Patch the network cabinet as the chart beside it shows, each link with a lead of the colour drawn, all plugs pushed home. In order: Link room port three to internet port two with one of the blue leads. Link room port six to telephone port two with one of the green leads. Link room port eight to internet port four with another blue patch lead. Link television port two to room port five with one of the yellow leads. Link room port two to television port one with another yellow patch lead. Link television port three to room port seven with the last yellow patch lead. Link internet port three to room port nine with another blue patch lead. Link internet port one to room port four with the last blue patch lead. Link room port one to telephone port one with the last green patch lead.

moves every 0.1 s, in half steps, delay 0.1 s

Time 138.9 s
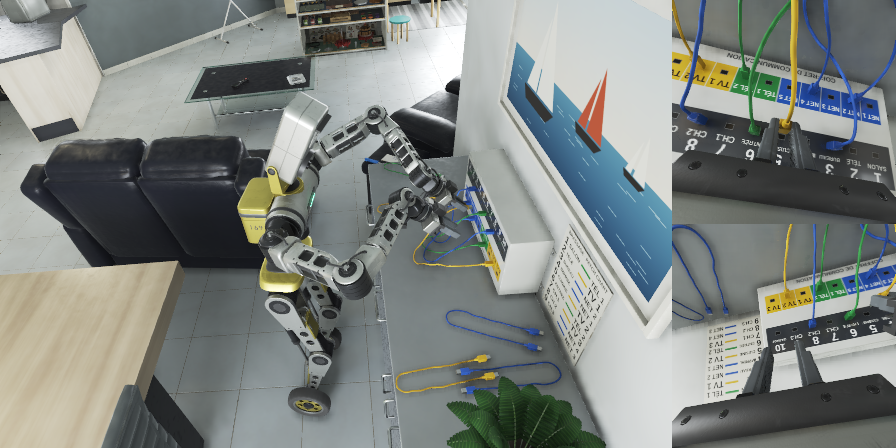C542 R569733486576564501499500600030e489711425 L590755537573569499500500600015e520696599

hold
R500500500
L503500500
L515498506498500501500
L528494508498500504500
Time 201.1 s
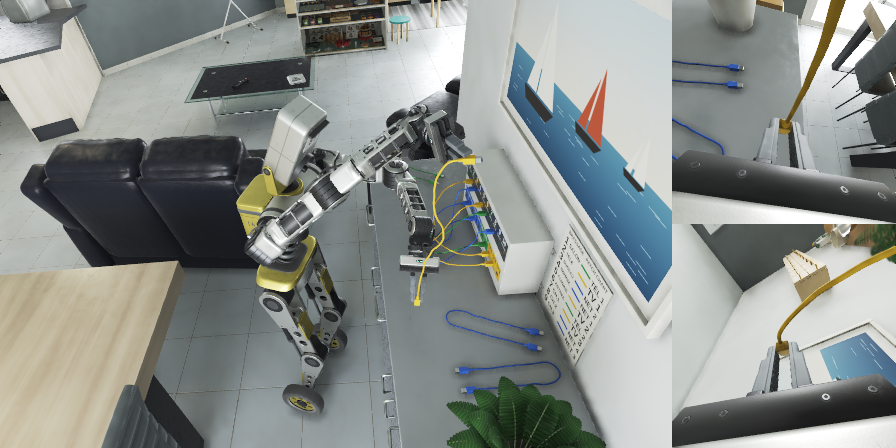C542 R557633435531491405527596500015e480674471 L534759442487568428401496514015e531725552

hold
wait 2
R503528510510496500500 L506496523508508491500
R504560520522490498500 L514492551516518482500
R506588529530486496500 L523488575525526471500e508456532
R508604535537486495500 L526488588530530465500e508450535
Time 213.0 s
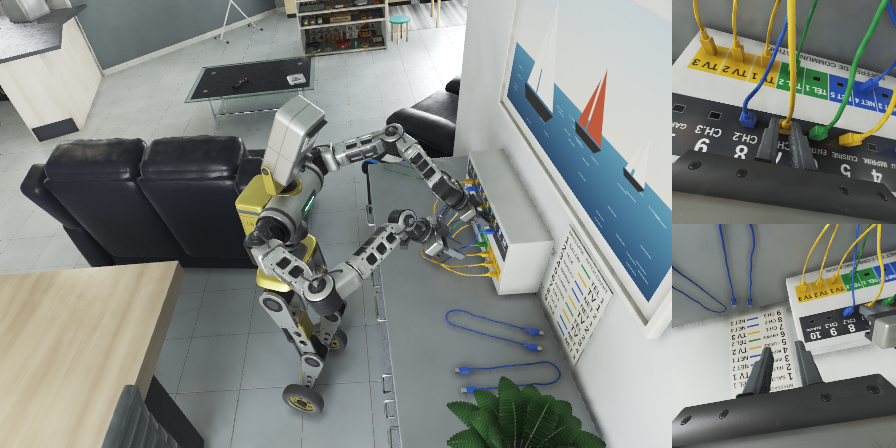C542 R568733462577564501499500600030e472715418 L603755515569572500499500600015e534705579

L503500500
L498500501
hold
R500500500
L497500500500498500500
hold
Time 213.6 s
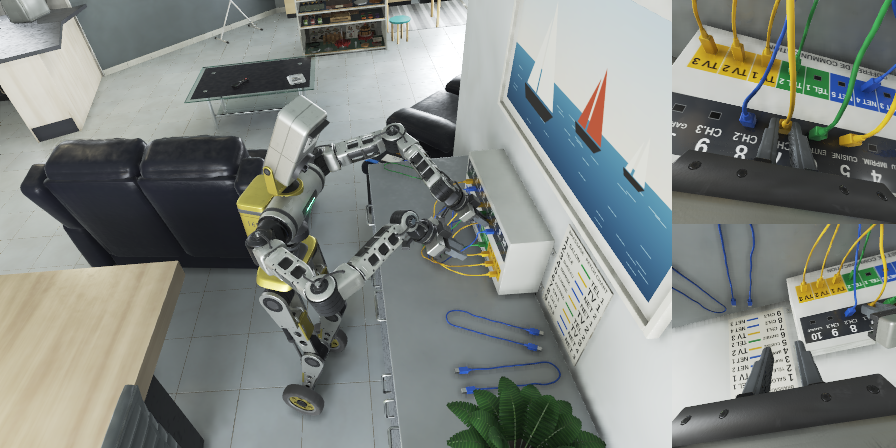C542 R569733462577564501499500600030e472715418 L603755515571571500500500600015e534705580

hold
L506498501
L510498500
L507498499e497494497
L503498500499500498515
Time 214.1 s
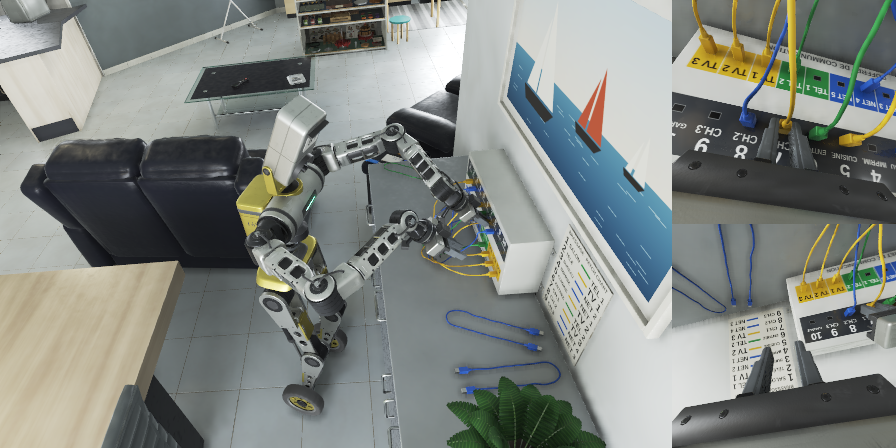C542 R569733462577564501499500600030e472715418 L603755515570571501499500600015e534705579

hold
hold
hold
R495500497499502498500 L497498500
R471500480499512493500 L487488500
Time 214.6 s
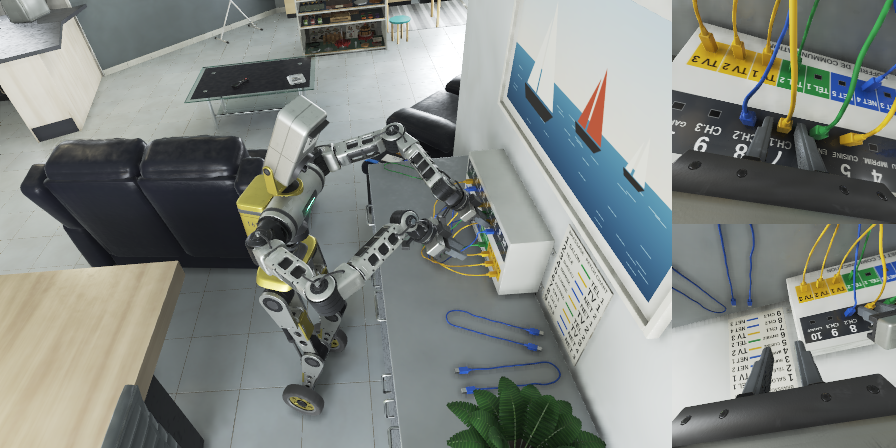C542 R569733462577564501499500600030e472715418 L603754515571571500499501600030e534704579

R445498462498524488500 L477472501
R431496454497530484500 L463456499
R428496453497532484500 L453448500
R428498453497532484500e453502471 L442444499
R432496455499530486500e458500478 L430444500500502497500
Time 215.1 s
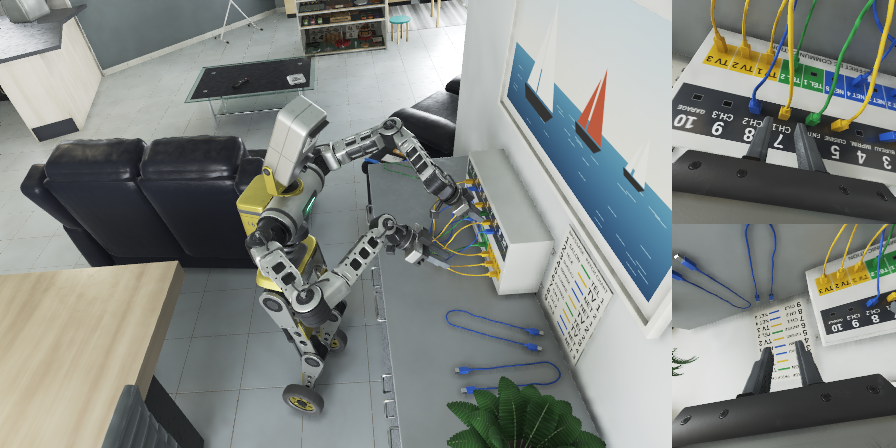C542 R554732452582554481522501597030e460716409 L594745515571571500499501600030e531698583

R457496470498518491500e473498486 L423446507499510493500e479460538
L426450514499518486500e476466556
L446466526498530478500e477486579
L463484531496538473500
L475492529496538473500
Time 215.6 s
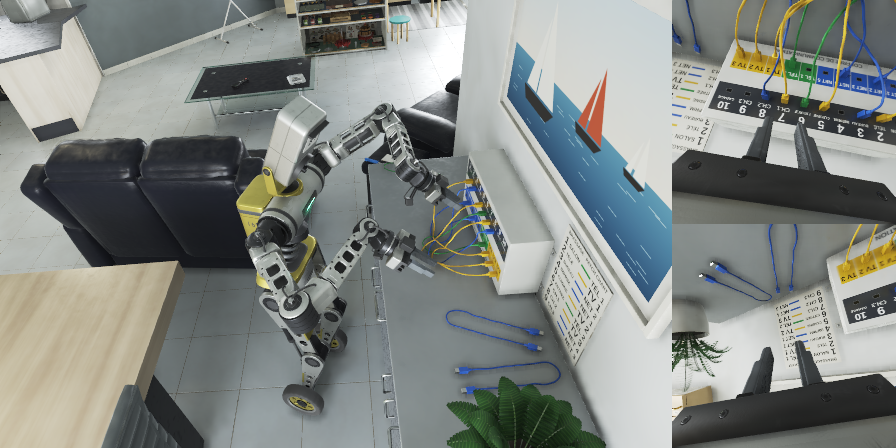C542 R546732447582550471533500594030e456716408 L577733519578561486516501599030e526693600

R500500500 L481496521496530480500
L490498510498516488500
hold
L500502500
hold
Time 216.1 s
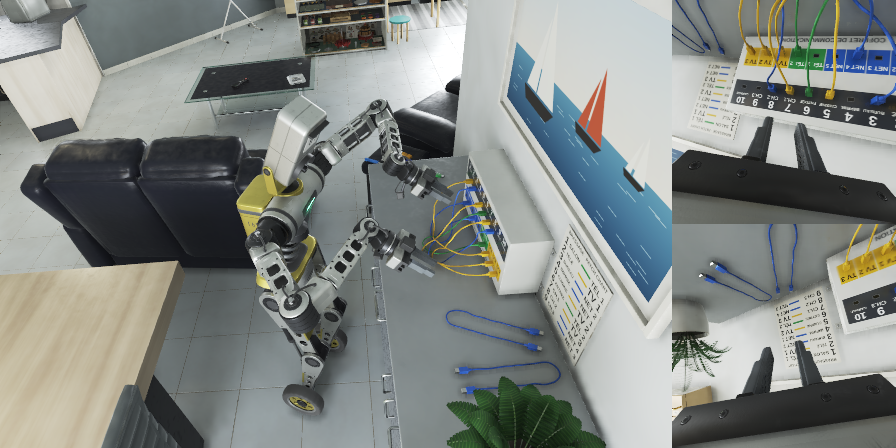C542 R546732447582550471533500594030e456716408 L573732522582550471534500594030e523696610

hold
B500500495
B500500486
B500500475
R499500498500502500500 L500498497 B500500466
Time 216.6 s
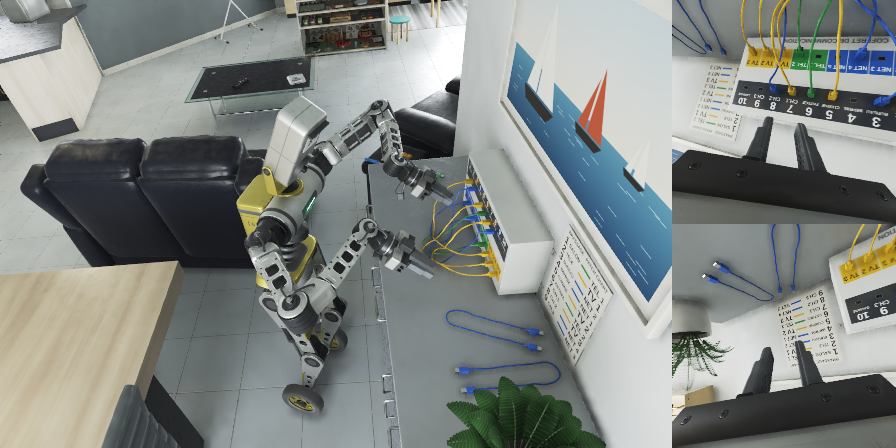C542 R544732444581550469535500594030e452716407 L573732519581550469536501593030e526696607

B500500456
R499500498 L499500498500502500500 B500500448
L497500497 B500500440
B500500434
R499500498 B500500428
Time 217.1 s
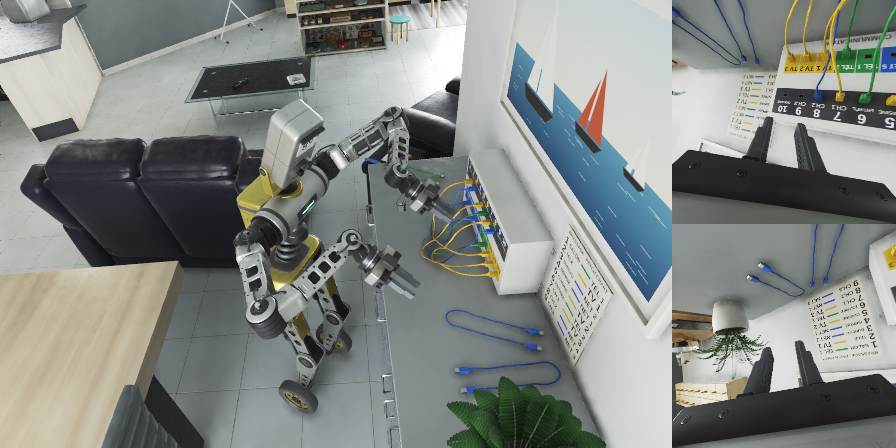C542 R526732425574550454553500585030e426716405 L568732492573550454553501585030e539696586

B500500423
B500500420
B500500419
L500500500 B500500419
B500500419
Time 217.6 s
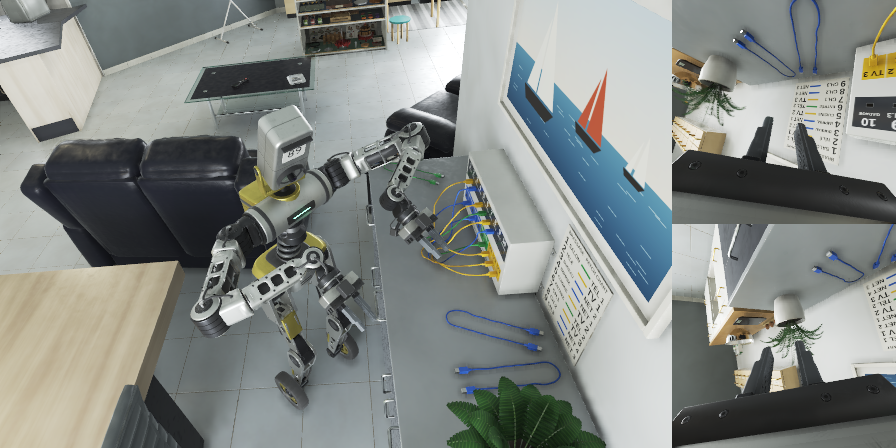C542 R491732402557550435575500566030e390716412 L551732454557550435575501566030e551696552

B500500421
B500500425
B500500430
B500500436
B500500443
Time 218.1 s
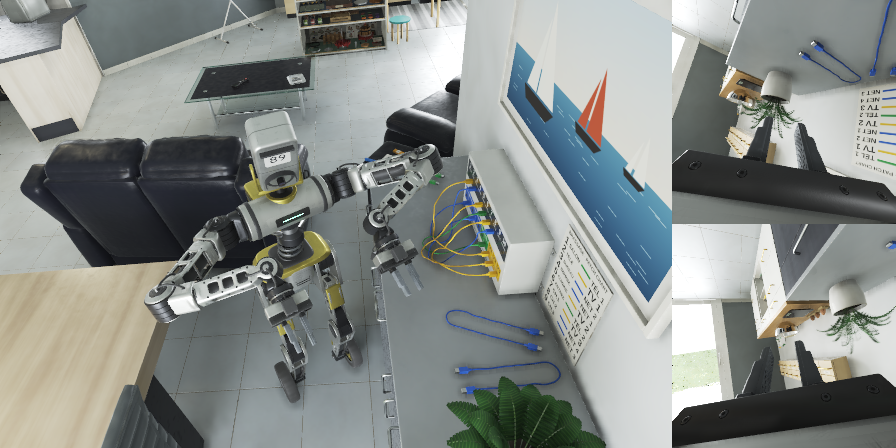C542 R453732390537550422590500543030e359716428 L525732424537550421591501542030e552696519

B500500451
R501500502 L501500502 B500500460
B500500469
R503500500 B500500479
L501500502 B500500489
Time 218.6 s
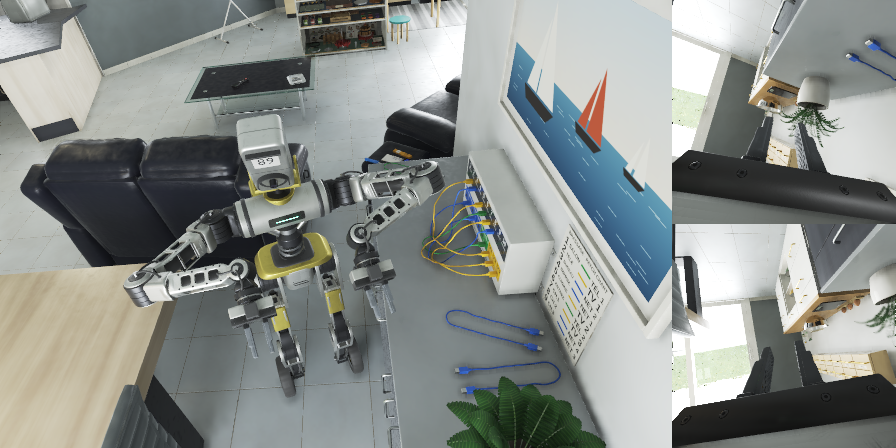C542 R431732389524550417596500528030e346716439 L508732411524550417596500528030e549696502

R503500500 L504500502
hold
hold
hold
L504500499500498500508
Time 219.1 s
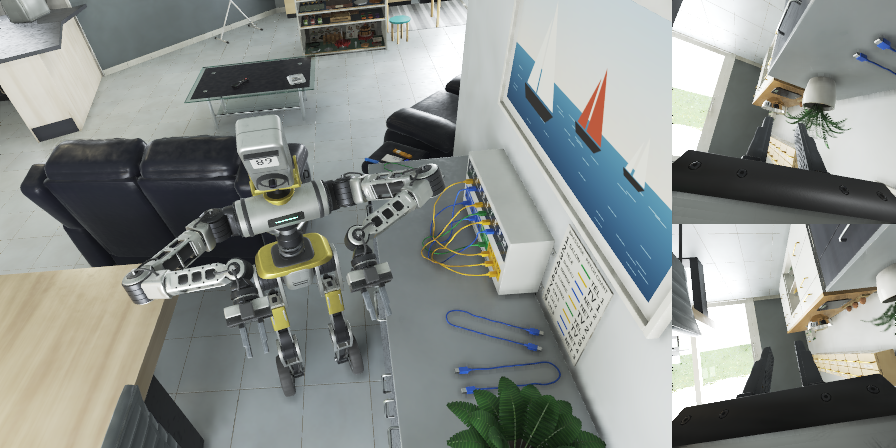C542 R430732389523550417596500527030e346716439 L507732410523550416596501527030e549696502

L528502503501494502500
L559506506503486503500
L590508509505480503500
L607510510507476505500e522514539
L615510511508472506500e519512539
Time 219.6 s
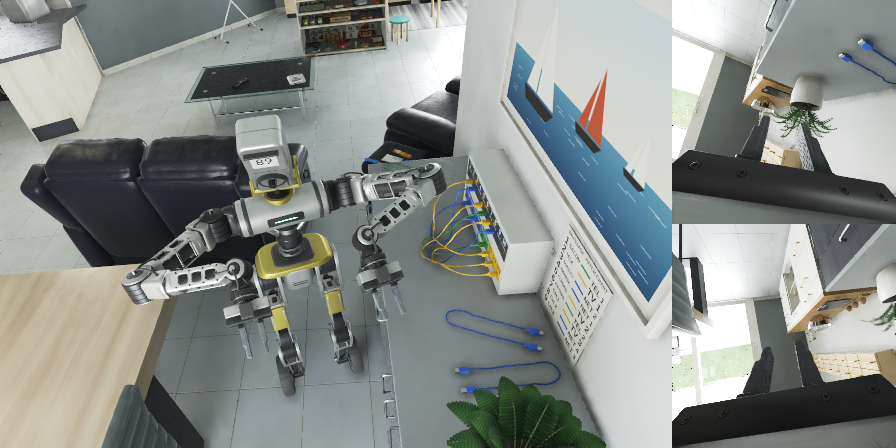C542 R430732389523550416596500527030e346716439 L521733411531553421593502537038e554700509

L615510511507472505500e516512536
L615512511507472505500
L615510511507472505500
L614510512507472505500
L614510512507474505500
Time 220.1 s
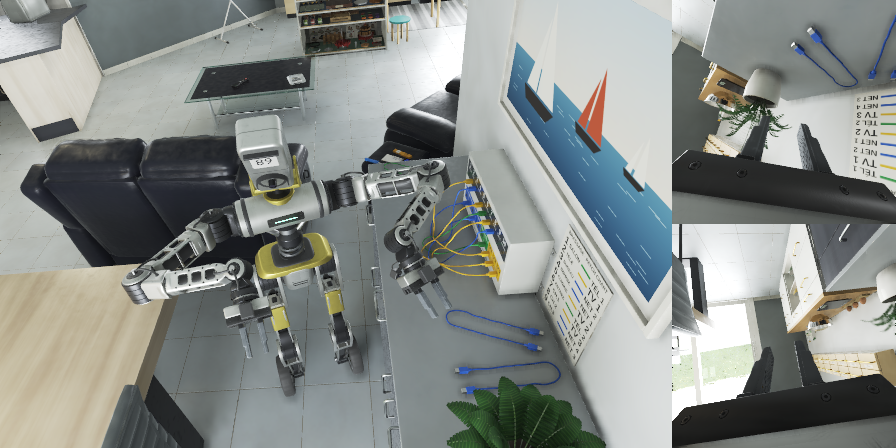C542 R430732389523550416596500527030e346716439 L552736414546559434580503560038e557704516

L614510512507474505500e504506507
L614510512507472505500
L611510512507472505500
L608516512507474505500e497502487
L598528512507476505500e496504483
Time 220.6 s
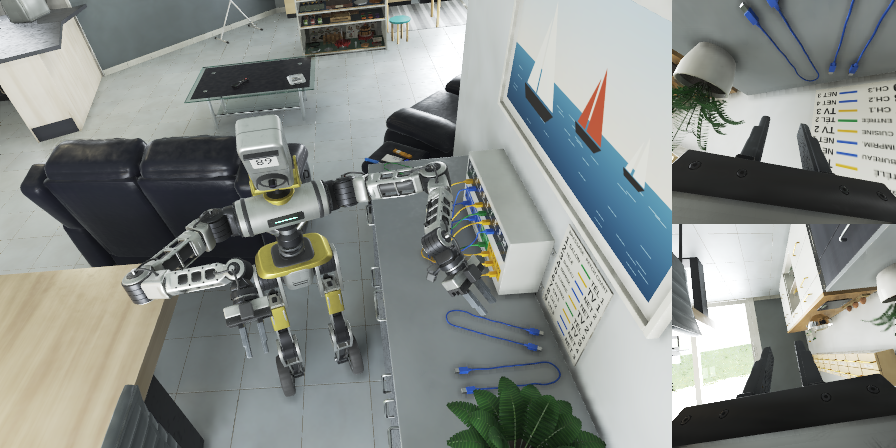C542 R430732389523550416596500527030e346716439 L582739417558566451563502578038e558706515

L587540511505480503500e498512478
L572556508504482502500e498516478
L559564506501486502500
L545570504501490502500
L537574503501492502500
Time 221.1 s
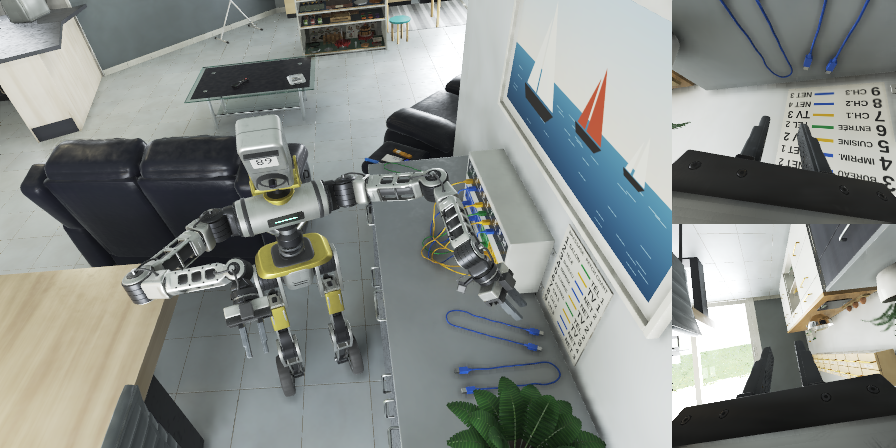C542 R430732389523550416596500527030e346716439 L603752420562569464549501587038e557710510

L531576503503492500500
L529576504503492500500
L529576504501492502500e494528477
L527574504501494502500e493528472
L524562504501494502500e491524476
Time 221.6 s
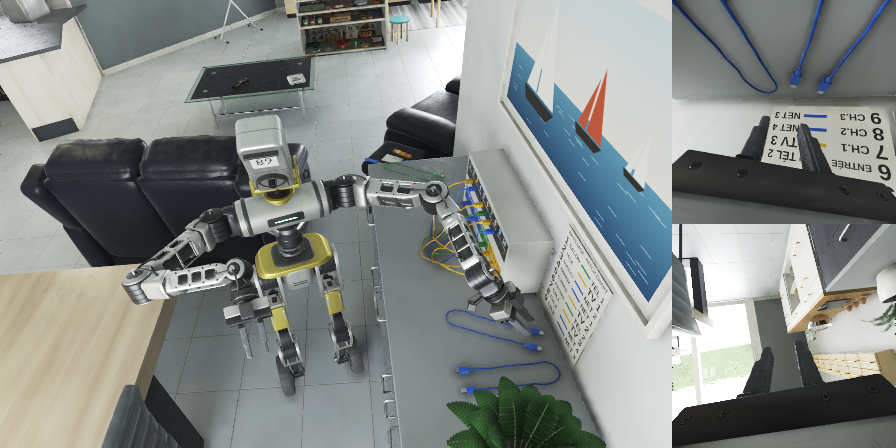C542 R430732389523550417596500527030e346716439 L611773421564571470542500591038e556718504

L518548503
L508526501500498500500
hold
L500498500
hold
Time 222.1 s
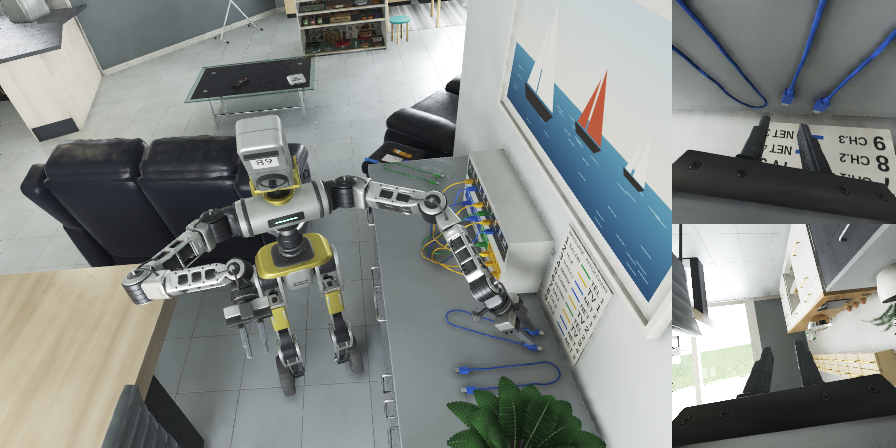C542 R429732389523550416596500527030e346716439 L614781421564571472540499592038e555721501

hold
L500500500
L504514499
L512538495498502501500
L512550493
L507544496499502498500
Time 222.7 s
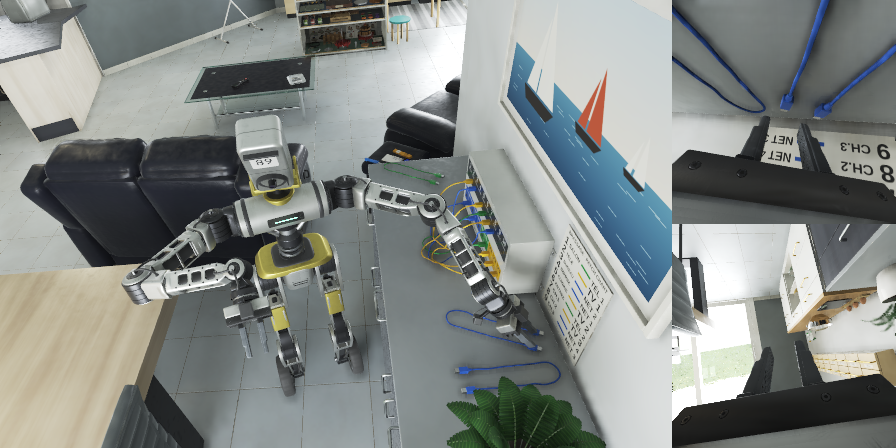C542 R430732389523550417596500527030e346716439 L616788420564571471541500591038e554725499

L502532499
L500526500
L499520498
hold
L500502500
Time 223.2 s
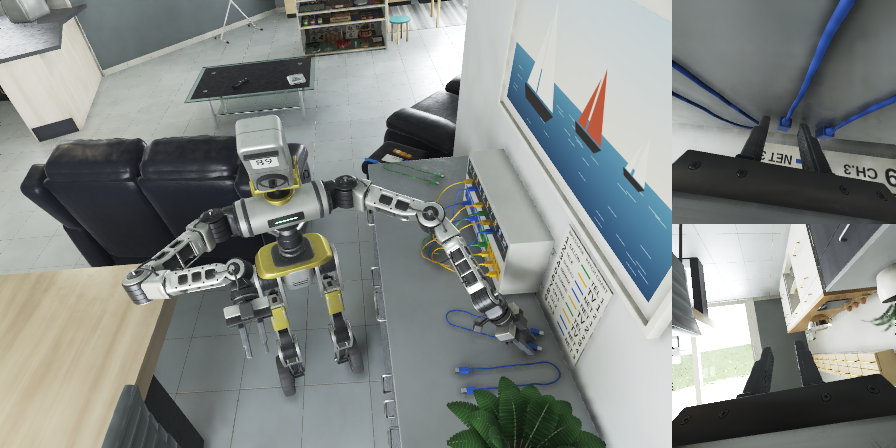C542 R430732389523550417596500527030e346716439 L616794420564571470541500591038e553729497

hold
L500500500500500500462
hold
hold
hold
hold
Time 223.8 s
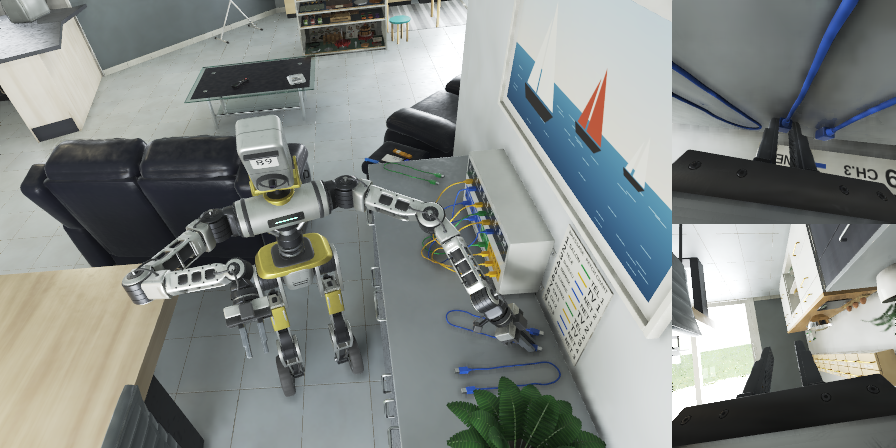C542 R430732389523550416596500527030e346716439 L616794420564571470541500591015e553729497

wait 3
R500500500500500500525 L497478503
L495454504502502499500
L491430505e512458524
L488416505502504496500e513452525
L485406504505504493500e510454528
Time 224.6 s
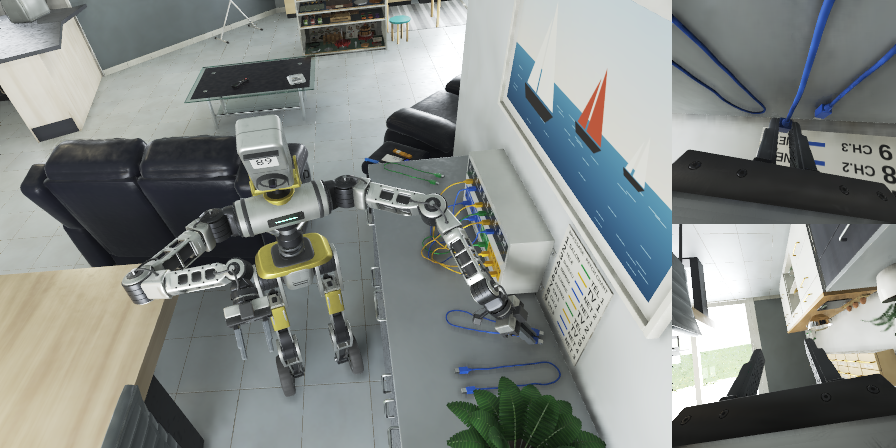C542 R430732389523550416596500527055e346716439 L614780421565570470543499590015e555721502

L484400506508506488500e507456528
L481392502510508484500e503454523
L481388502512510480500e501456520
L481386502513510479500e497456518
L481386502514510476500
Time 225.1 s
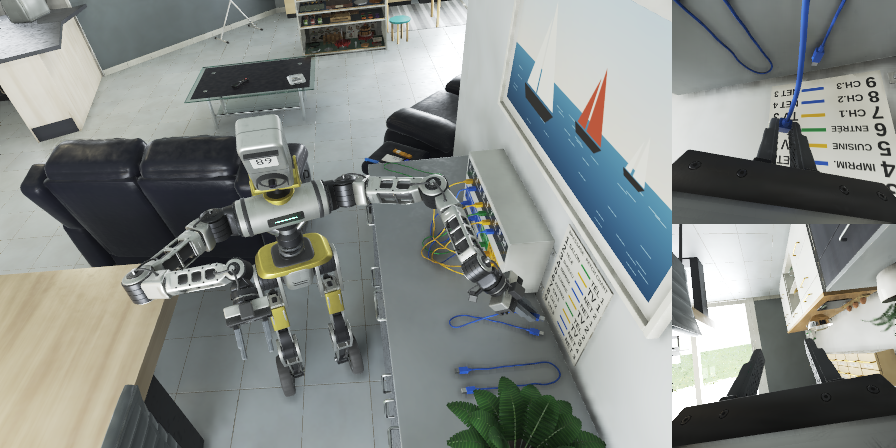C542 R430732389523550416596500527055e346716439 L610751422573562471549484586015e556709508

L480386501514510476500
L479384499512508474500
L479384499512506474500
L480386501512504474500
L477386501512504474500
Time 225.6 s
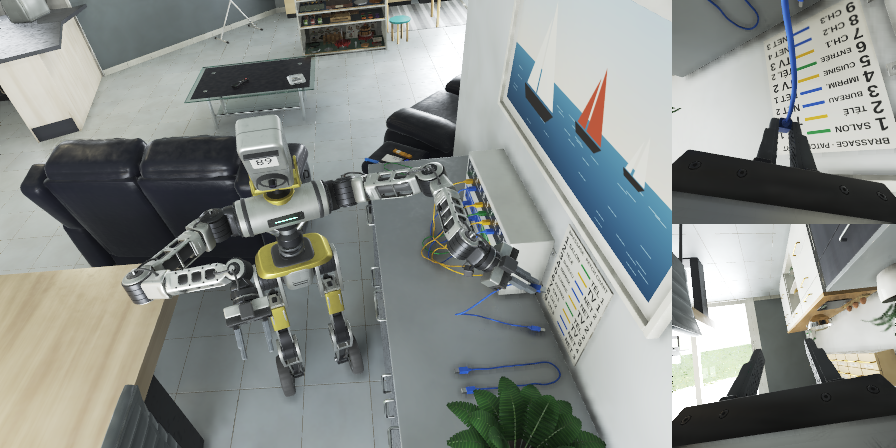C542 R430732389523550416596500527055e346716439 L604721422583547472548462579015e554699510

L476386502513502471500
L473388502511500470500
R503502500502500499500 L471390503511498470500
R516508510511506494500 L470388504510496468500e471458487
R532516520523514487500 L470388504510494468500e467454486
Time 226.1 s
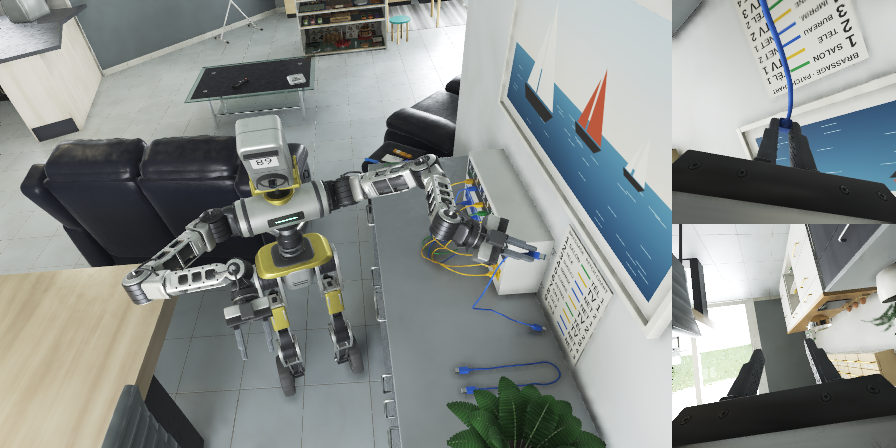C542 R431733389523552418597498526055e347716438 L597691423594526476535442574015e548690507

R547524529534522482500 L471388506510490468500e463458481
R559530534543526477500 L471390506509488470500e461462478
R566532539546528475500 L470390504507486471500
R564532540546528475500 L468392505505486472500e462476469
R563532541546528475500 L471406503504488476500e467482473
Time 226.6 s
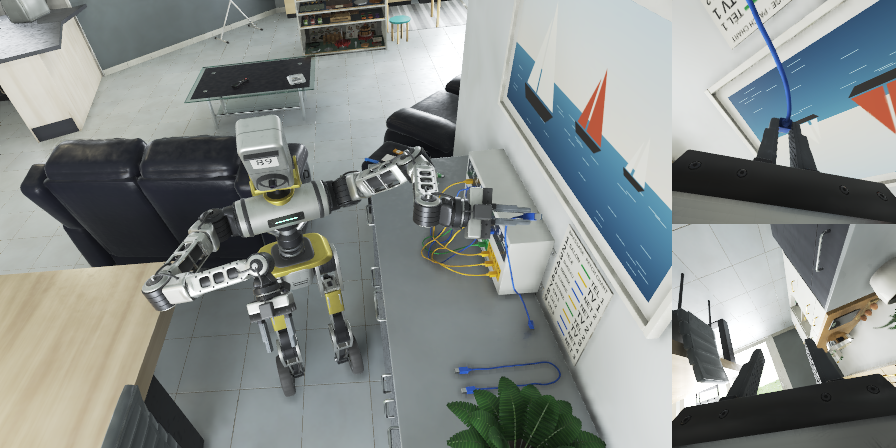C542 R446740399519575437596473497055e366717431 L589661425599501487509431572015e538680501

R566530542546528475500 L474428503502490480500
R567528540544528474500 L460450502501494489500
R567530540544528474500 L442464502
R566528542545528473500 L430470500
R568526542545528473500e547526500 L428474500
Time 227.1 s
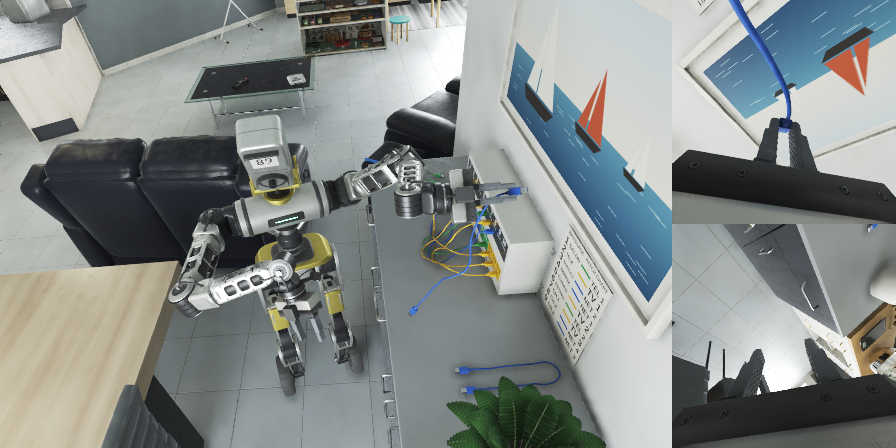C542 R464748410526591467582461458055e382723429 L576647425599492492500430571015e531675497

R570526541546528475500e541526502 L430474500
R570526541546528475500 L430474500
R568524542545528473500 L430474500
R570522541544528474500 L430472500e457480489
R569522539545528473500 L430472500e451476491
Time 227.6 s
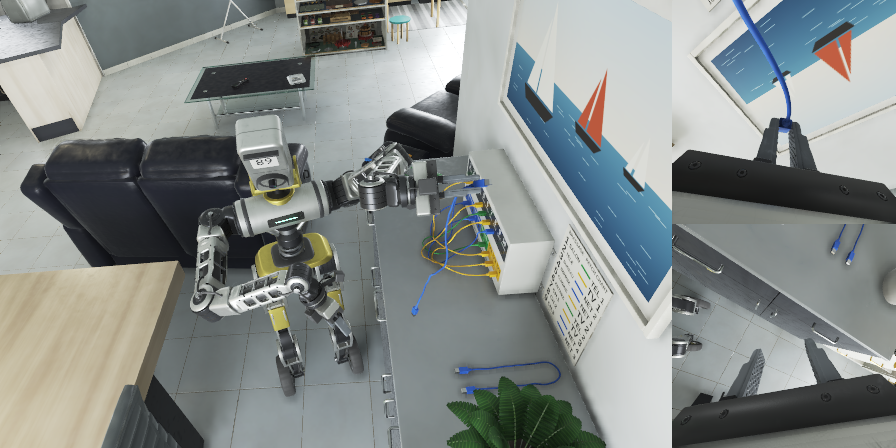C542 R482755421543590497558470424055e393732431 L557640425599492492500430571015e521670494

R570520538545528473500 L429474502e450478492
R570520538545528473500 L428474500e450482490
R570518538544526474500 L429474499
R558516533537522479500 L430472500
R543512524528518484500 L436474501
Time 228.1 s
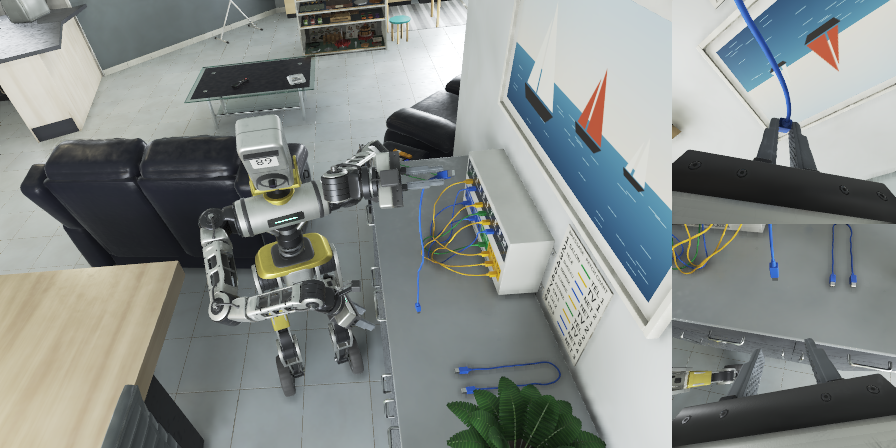C542 R501760431564575518532495405055e400745435 L538633426599492492500430571015e508666492

R525506511515512490500 L459484500
R508502504
hold
R500500500
hold
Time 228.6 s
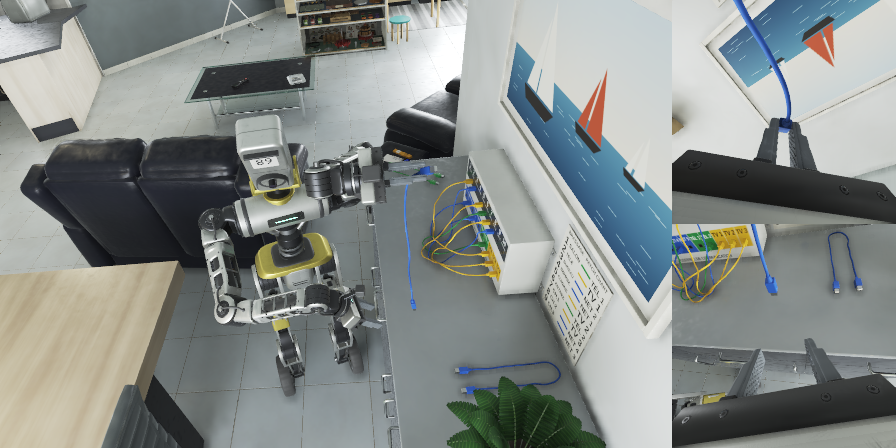C542 R504760432568571519527500404055e401748436 L533631426599492492500430571015e504666490

hold
L500500500
hold
hold
hold
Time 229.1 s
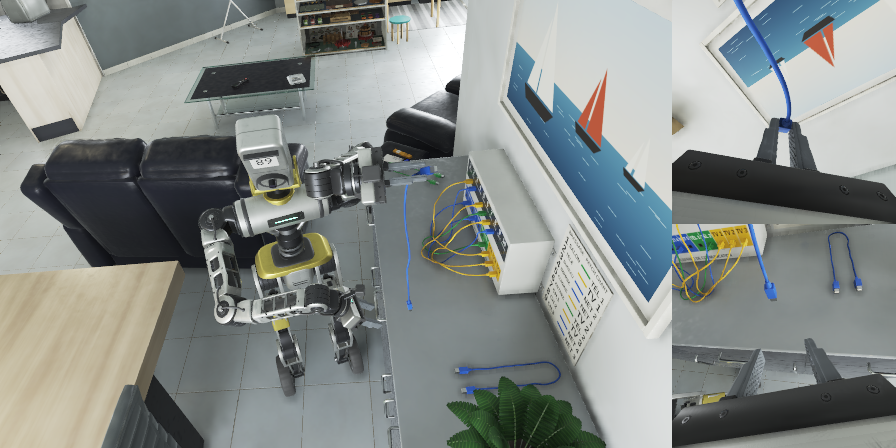C542 R504760432568571519527500404055e401748436 L533631426599492492500430571015e504666490

hold
hold
hold
hold
hold
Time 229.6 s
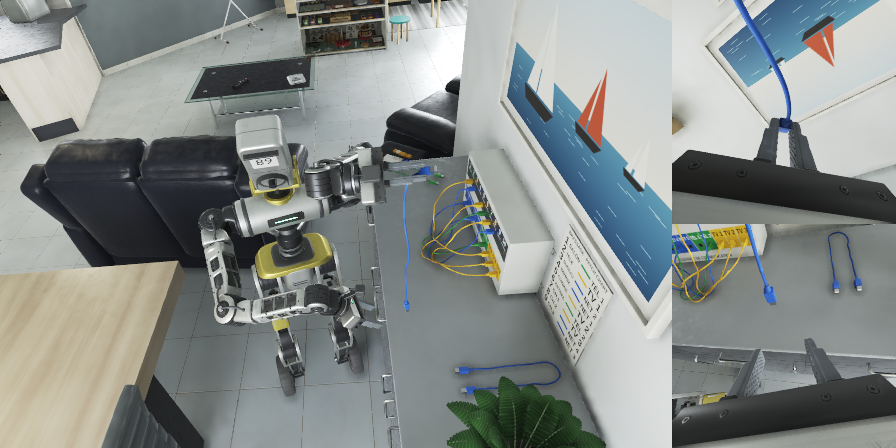C542 R504760432568571519527500404055e401748436 L533631426599492492500430571015e504666490

hold
hold
hold
hold
hold
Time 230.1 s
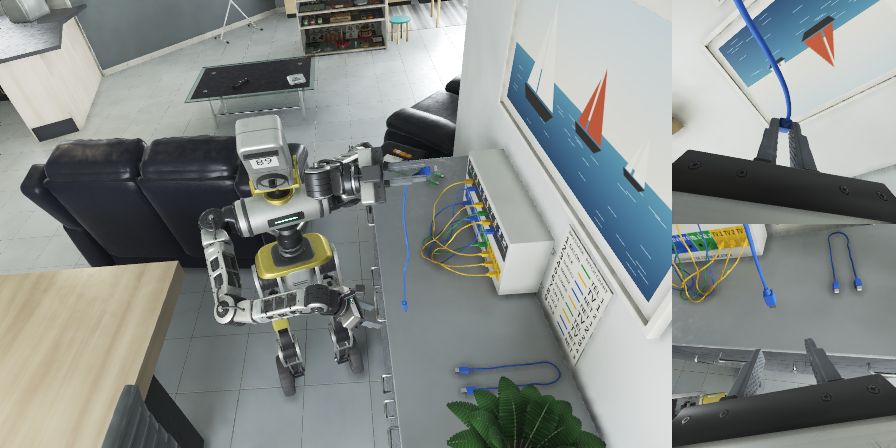C542 R504760432568571519527500404055e401748436 L533631426599492492500430571015e504666490

hold
hold
hold
hold
hold
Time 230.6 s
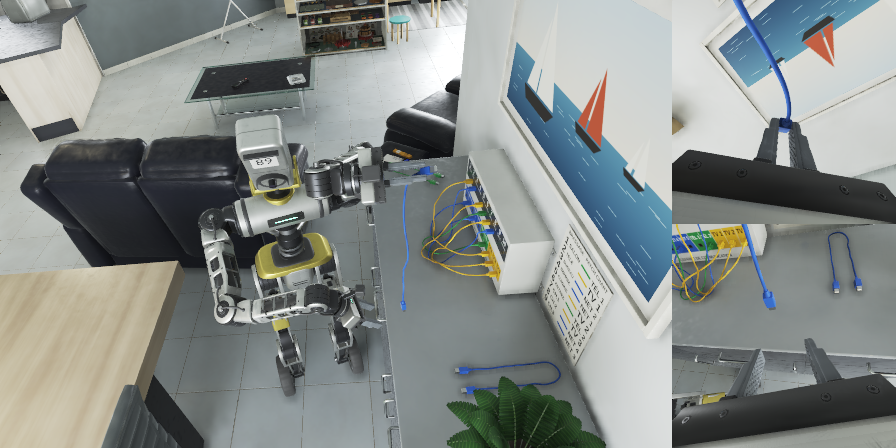C542 R504760432568571519527500404055e401748436 L533631426599492492500430571015e504666490

hold
hold
hold
hold
hold
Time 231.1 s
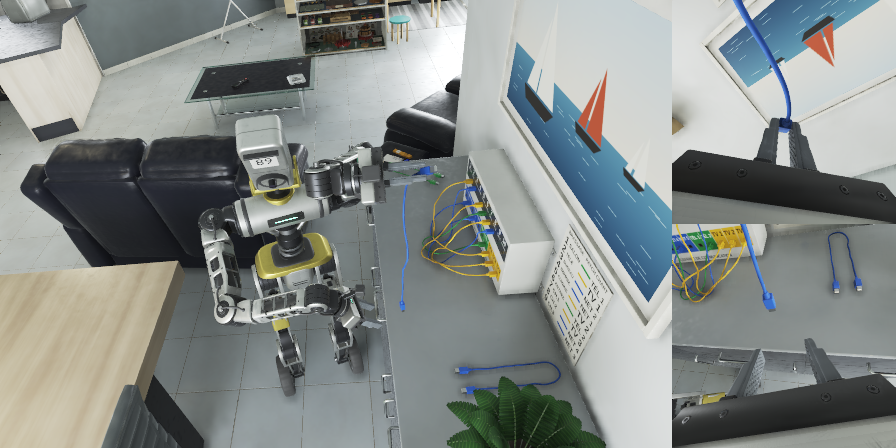C542 R504760432568571519527500404055e401748436 L533631426599492492500430571015e504666490

hold
hold
hold
hold
hold
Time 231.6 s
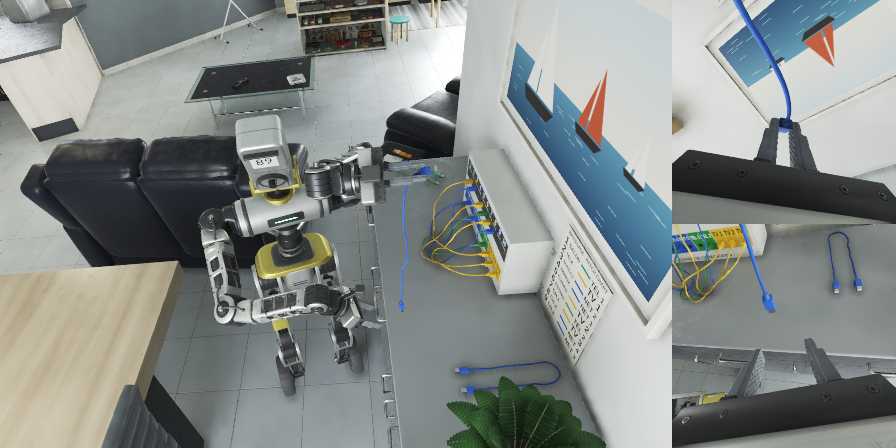C542 R504760432568571519527500404055e401748436 L533631426599492492500430571015e504666490

hold
R504500502502500499485
R526502512503502497500
R549502527506506495500
R559502534506508495500
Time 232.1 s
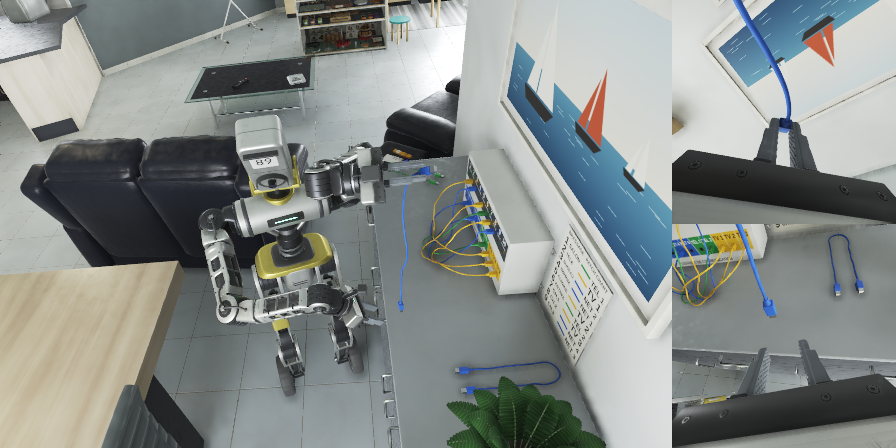C542 R509760435570569519525502403040e405749438 L533631426599492492500430571015e504666490

R558502530505508493500
R549502522
R537502513502504499500
R530498509502502499500
R524498507
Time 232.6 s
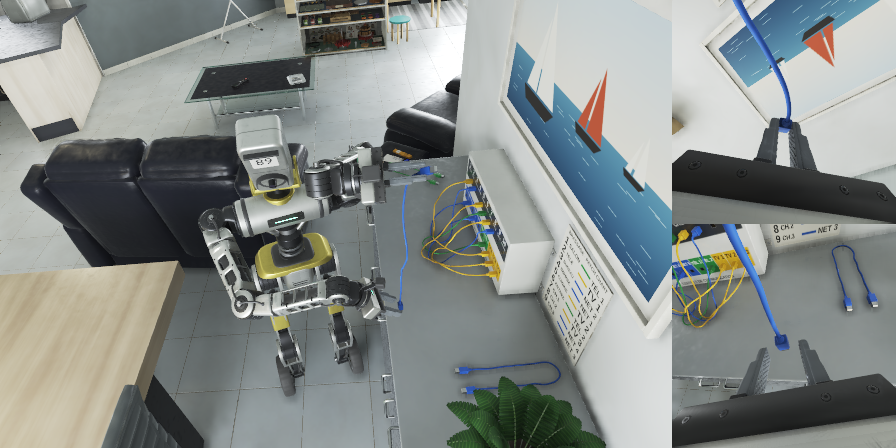C542 R521761440572567518521504402040e414748441 L533631426599492492500430571015e504666490

R514498504
hold
hold
R500500500500500500460
hold
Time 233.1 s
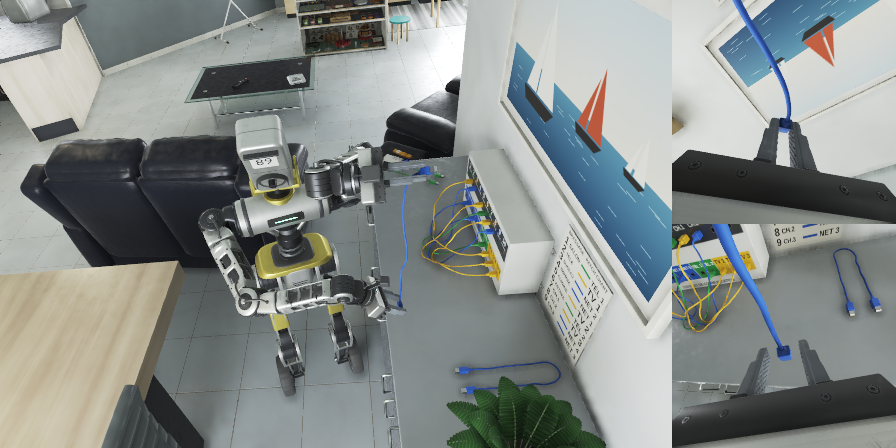C542 R523761440573566518521504402038e416748442 L533631426599492492500430571015e504666490

hold
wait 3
B500500502
B500500509
B500500519
B500500530
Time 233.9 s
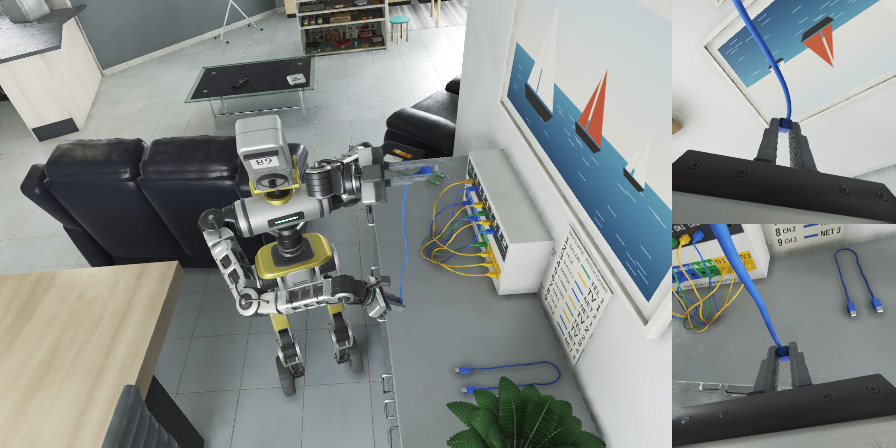C542 R524761442572566520523504403015e418748442 L535631427599492494499430571015e505666492

R501500502 L503500503 B500500540
R501500502 B500500549
B500500556
R501500502 L501500502 B500500563
R501500502 L501500502 B500500570
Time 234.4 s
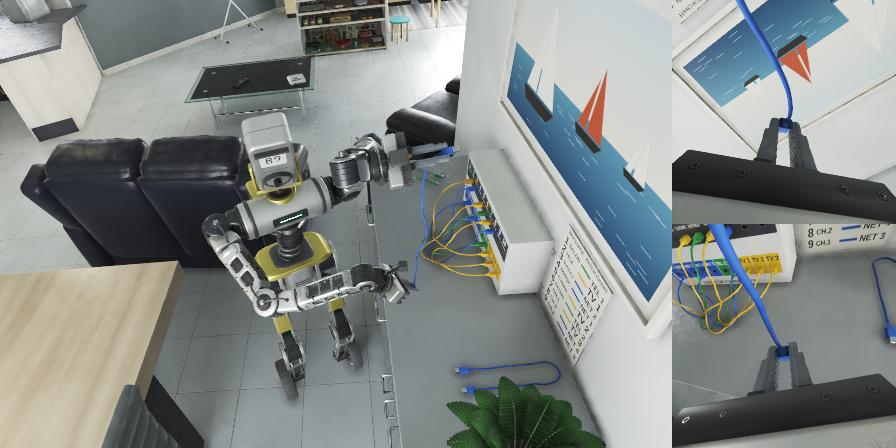C542 R538761459568566532539504408015e435748441 L551631447599492511487430570015e511666507

L503500503500498500500 B500500575
B500500578
B500500580
B500500582
B500500582
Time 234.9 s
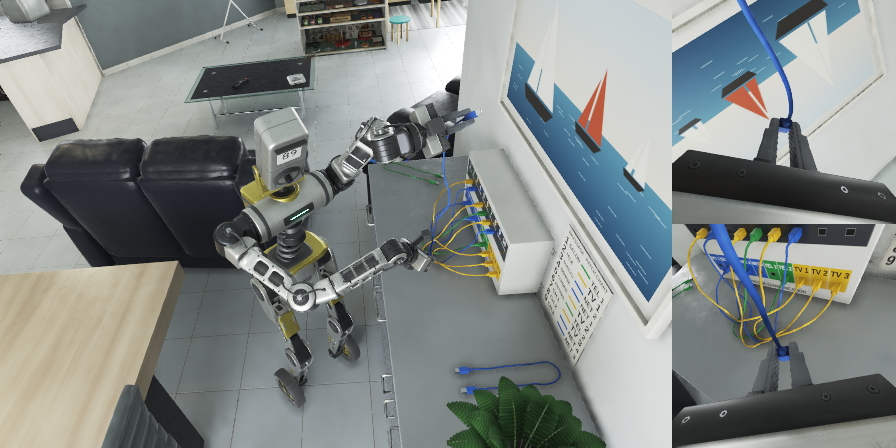C542 R554761493556566550564504423015e461748446 L570631484592492539467430563015e514666531

B500500580
B500500576
B500500572
B500500567
B500500561
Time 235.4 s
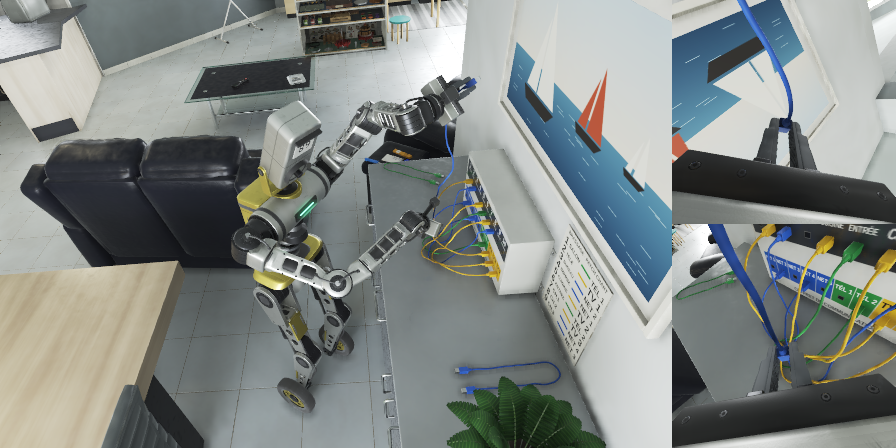C542 R560761529540566563583504444015e483748458 L578631526577492563451430551015e511666554

L499500498 B500500553
B500500544
B500500535
R500500497 L500500497 B500500525
B500500515
